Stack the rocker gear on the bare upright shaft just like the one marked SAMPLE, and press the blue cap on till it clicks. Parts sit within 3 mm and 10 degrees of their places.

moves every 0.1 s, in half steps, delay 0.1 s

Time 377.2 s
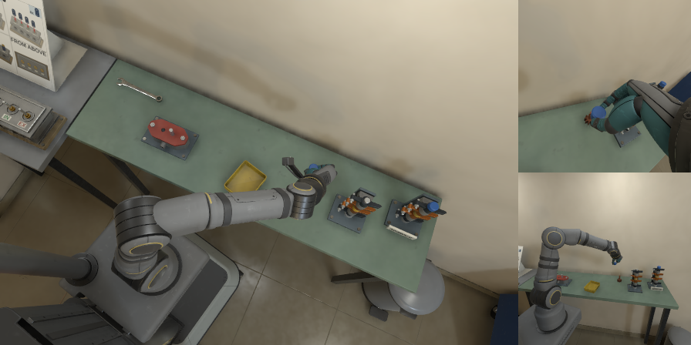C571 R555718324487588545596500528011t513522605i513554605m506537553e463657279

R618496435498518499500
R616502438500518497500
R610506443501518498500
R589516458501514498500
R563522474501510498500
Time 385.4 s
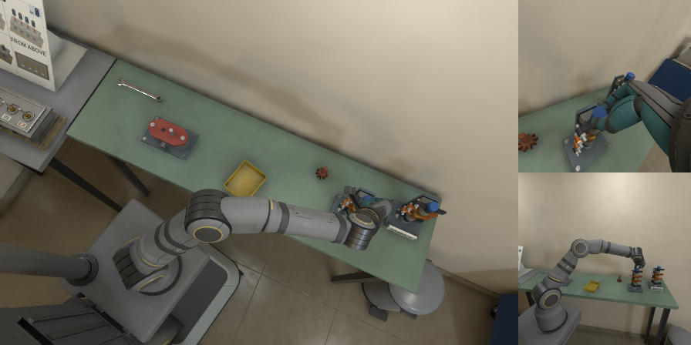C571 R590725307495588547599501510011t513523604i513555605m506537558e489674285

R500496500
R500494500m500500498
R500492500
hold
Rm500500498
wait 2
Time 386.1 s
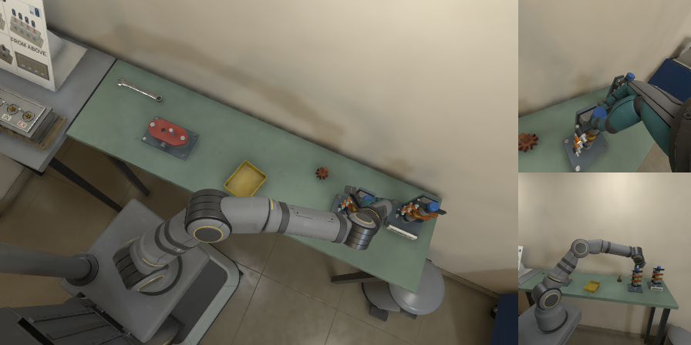C571 R590725307495588547599501510011t513522605i513555605m506537554e489674285

Rt501505499i501494499
Rt501500500i501500500m500500501
Rt500499500i500501500
Rt500499500i500502500
Rt500498500i500502500
Rt500497500i500502500
Rt500495500i500505500m500500503
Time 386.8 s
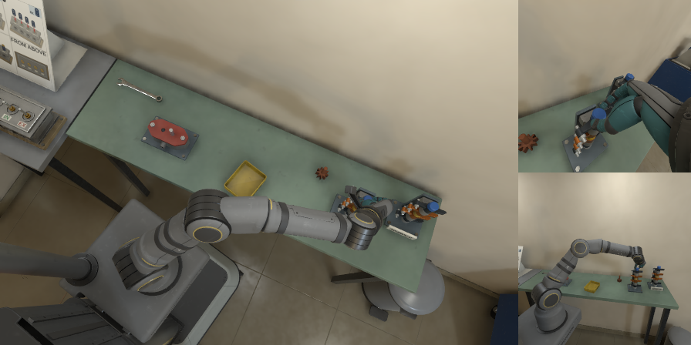C571 R590724307495588547599500510015t512520605i513558606m506537554e489674285

Rt500496500m500500505
Rm500500505
Rm499500505
hold
hold
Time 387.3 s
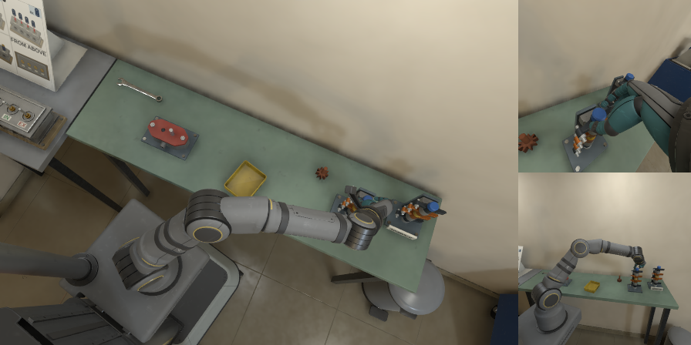C571 R590724307495588547599501510021t512516605i513562606m505537561e489674285

R500492497m500500501
R500478493
R502462477t500496500i500504500
R502450452t500491500i500509500
R495446435
R479444433500502500500
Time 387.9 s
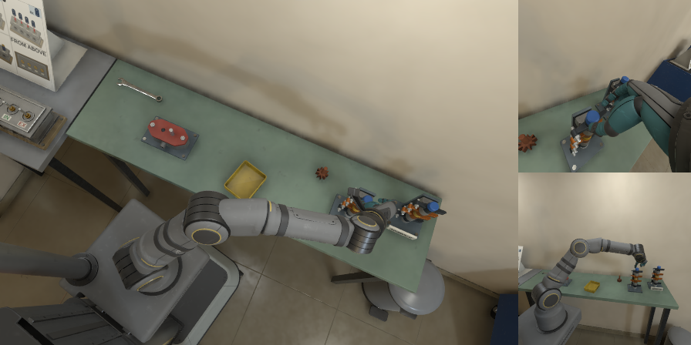C571 R590719303495588547599501510027t512512605i513566606m505537562e489673283

R460446446
R444448462500500500500
R449460476500498500500
R468476487
hold
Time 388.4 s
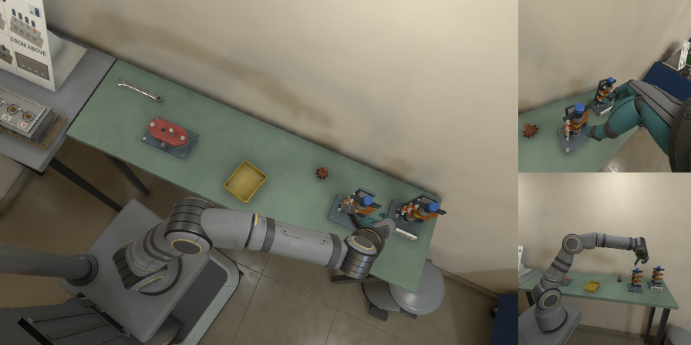C571 R581707292496588547600500510035t512507605i513571606m505537562e481665279

hold
hold
hold
hold
hold
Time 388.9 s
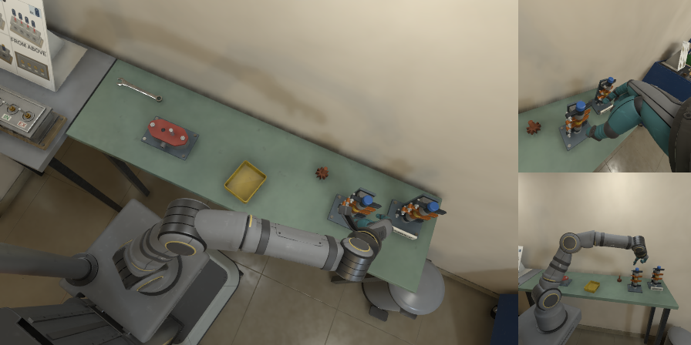C571 R580706291495588547599500510035t512507605i513571606m505537562e479664278

hold
hold
hold
hold
hold
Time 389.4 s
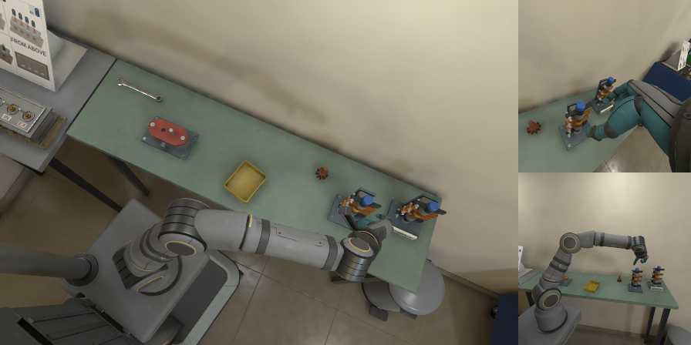C571 R580706291495588547599500510035t512507605i513571606m505537562e479664278

done
